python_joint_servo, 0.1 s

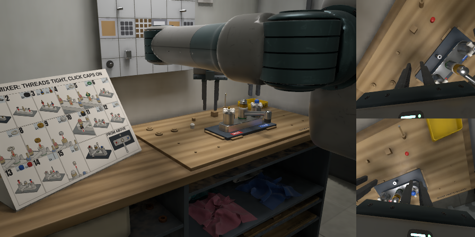R joints 96 43 -93 97 -85 90 -99, 633 -259 140, -1 0 -100, -46 -89 0, 20. L joints 89 4 -90 70 -94 84 -156, 692 -80 92, 8 -7 -99, -67 -74 0, 31. Torso joints 648. Base. Camera -225 639 398, 81 -50 -29, -53 -85 0
right.servo_j([1.680, 0.754, -1.631, 1.691, -1.491, 1.577, -1.730])
right.gripper.move(0.020)
left.servo_j([1.551, 0.065, -1.568, 1.217, -1.637, 1.463, -2.723])
left.gripper.move(0.031)
torso.move(0.648)
base.move(0.000, 0.000, 0.000)

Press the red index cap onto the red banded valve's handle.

right.servo_j([1.675, 0.702, -1.625, 1.437, -1.500, 1.595, -1.930])
left.servo_j([1.525, -0.036, -1.565, 1.122, -1.728, 1.321, -2.705])
